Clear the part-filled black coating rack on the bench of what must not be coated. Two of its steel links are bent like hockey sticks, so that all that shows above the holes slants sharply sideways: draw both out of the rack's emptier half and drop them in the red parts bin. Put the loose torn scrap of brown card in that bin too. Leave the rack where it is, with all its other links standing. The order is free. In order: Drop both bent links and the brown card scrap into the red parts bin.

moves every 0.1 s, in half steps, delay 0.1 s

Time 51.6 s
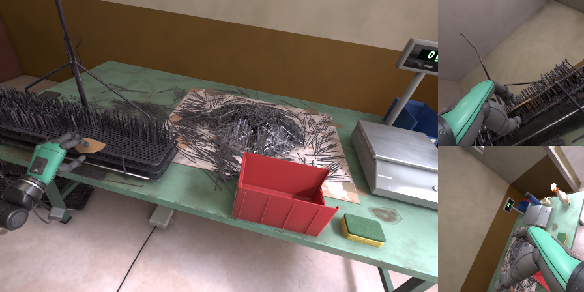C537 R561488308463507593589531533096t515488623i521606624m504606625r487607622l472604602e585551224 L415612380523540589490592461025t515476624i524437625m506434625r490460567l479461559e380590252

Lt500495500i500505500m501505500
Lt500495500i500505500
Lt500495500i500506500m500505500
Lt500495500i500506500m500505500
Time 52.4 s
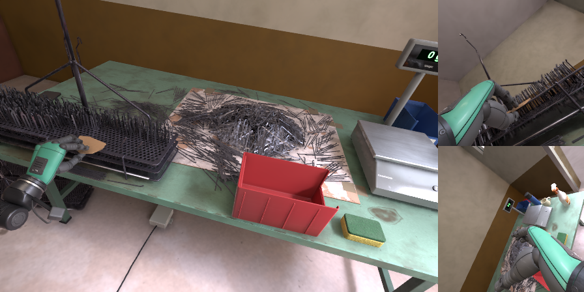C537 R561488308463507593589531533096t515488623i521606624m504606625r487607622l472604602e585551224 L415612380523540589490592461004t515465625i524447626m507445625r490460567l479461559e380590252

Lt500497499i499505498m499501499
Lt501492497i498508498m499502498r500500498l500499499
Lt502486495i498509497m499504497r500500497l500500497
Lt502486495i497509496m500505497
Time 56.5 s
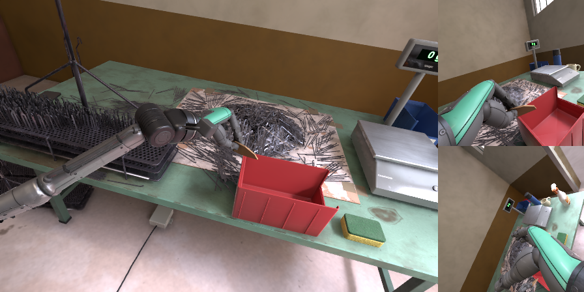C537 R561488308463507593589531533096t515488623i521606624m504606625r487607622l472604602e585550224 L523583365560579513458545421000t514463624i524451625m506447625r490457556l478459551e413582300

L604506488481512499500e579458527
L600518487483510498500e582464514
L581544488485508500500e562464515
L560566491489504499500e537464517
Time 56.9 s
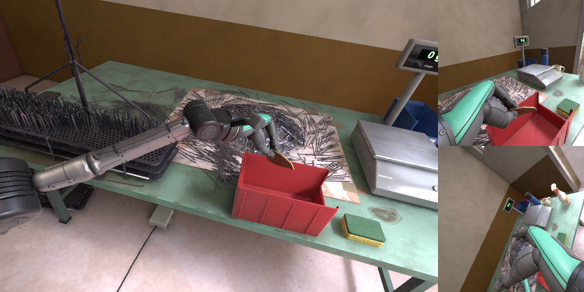C537 R561488308463507593589531533096t515488623i521606624m504606625r487607622l472604602e585551224 L545585362561579497452533419000t514463624i524452625m506447625r490457556l478459551e428573307

L534580497e520474514
L516580500e514484507
L506572500500500498500e511490503
L504554501t503487496i498506498e511492501
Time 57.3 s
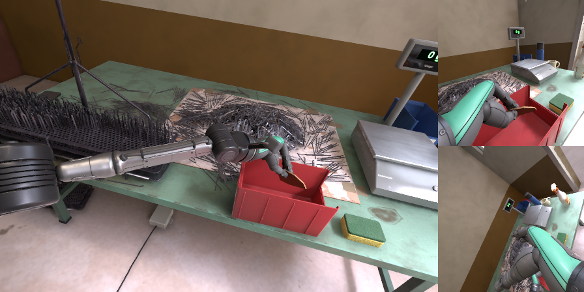C537 R561488308463507593589531533096t515488623i521606624m504606625r487607622l472604602e585550224 L554600360561579492450530419000t514463624i524452625m506447625r490457556l478459551e434567310

L502530500
hold
hold
L500498500
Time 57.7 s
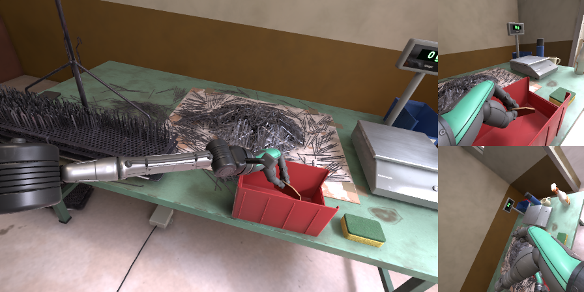C537 R561488308463507593589531533096t515488623i521606624m504606625r487607622l472604602e585550224 L554608360561579492450530419000t513463624i524452625m506448624r490457556l478459551e436566310

hold
Lt504489496i498505498m500504498
Lt501495498i499502499m500502499
Lt500501500i500499500m500499500
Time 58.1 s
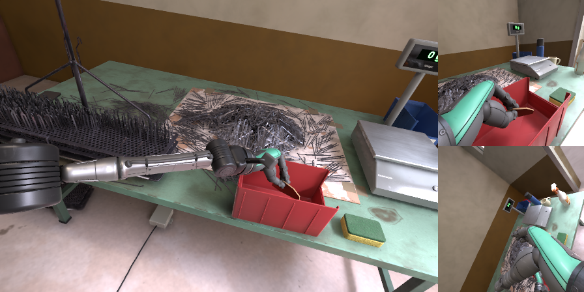C537 R561488308463507593589531533096t515488623i521606624m504606625r487607622l472604602e585551224 L554608360561579492450530419000t514463624i524452625m506448624r490457556l478459551e436566310

Lt500501500
Lt500502500i500499500m500498500
Lt500502500i500498500m500498500
Lt500504500i500495500m500495500r500500501
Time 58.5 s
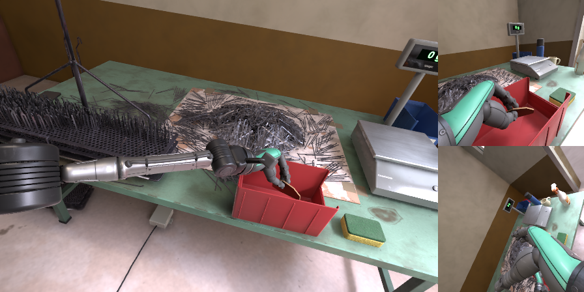C537 R561488308463507593589531533096t515488623i521606624m504606625r487607622l472604602e585551224 L554608360561579492450530419002t513465624i524450625m506446624r490457556l478459551e436566310

Lt501509500i500486501m500490500r500501502l501502503
Lt501506500m500491501r500502506l500502505
Lt501503500i500490500r500501504l500501504
Lr500503504l500501506
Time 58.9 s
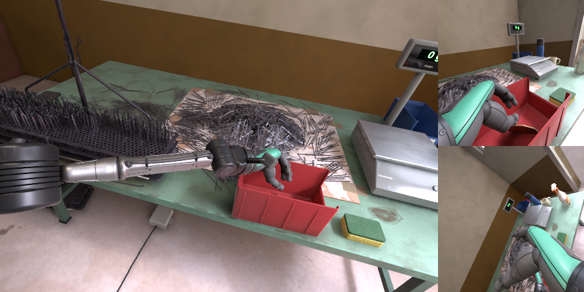C537 R561488308463507593589531533096t515488623i521606624m504606625r487607622l472604602e585551224 L554608360561579492450530419019t514472624i524439626m506437625r490458558l479460553e436566310

Lt501499500m500499500r500502504
hold
hold
Lr500500502
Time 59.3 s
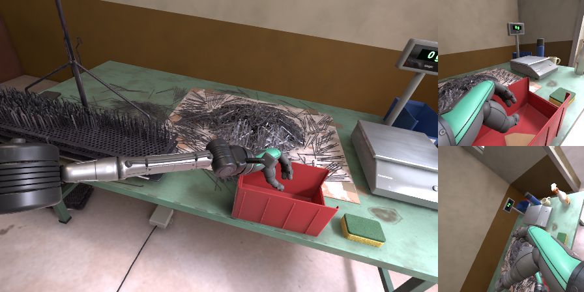C537 R561488308463507593589531533096t515488623i521606624m504606625r487607622l472604602e585551224 L554608360561579492450530419021t515472624i524435625m506435625r490461565l478461559e436566310

Lr500499501
Lr500499501
L498498500t500502500i500498500m500498500r500499501
L492480502t500507500i500492500m500492500e485488516
L484456504t500513500i500487500m500487500e470480528
L470434505t500512500i500488500m500488500
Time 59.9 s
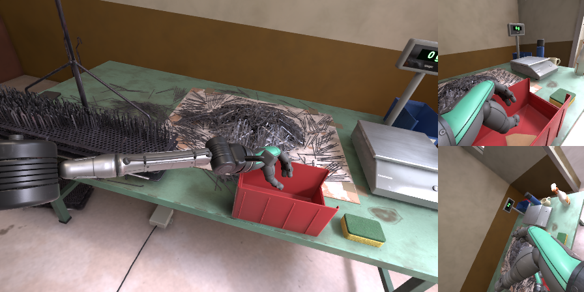C537 R561488308463507593589531533096t515488623i521606624m504606625r487607622l472604602e585551224 L553605360561579492450530419030t515476624i524430625m506430625r490460566l478461559e435565311

L458424506498500500500
L449428511496498501500
L443440512494496501500
L445458512494496501500
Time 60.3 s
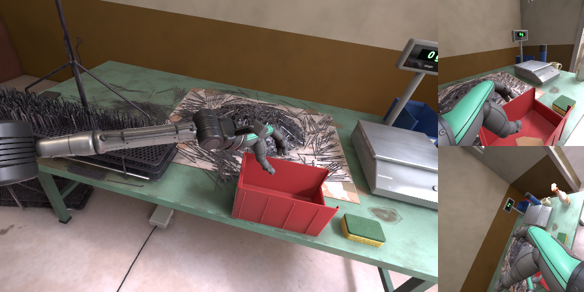C537 R561488308463507593589531534096t515488623i521606624m504606625r487607622l472604602e585551224 L544590362561579492451529417049t515485624i524421625m506421625r490460566l478461559e424562317

L453472510494496501500
L471488507
L488496503
hold
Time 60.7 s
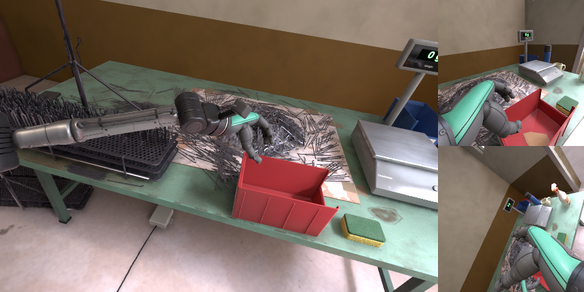C537 R561488308463507593589531533096t515488623i521606624m504606625r487607622l472604602e585551224 L536586364561579491453526415050t515486624i524421625m506421625r490460566l478461559e416561319

hold
hold
Lt500505501i498494501m499508497
Lt500514501i495485501m498522484
Lt500521500i493478499m499532466
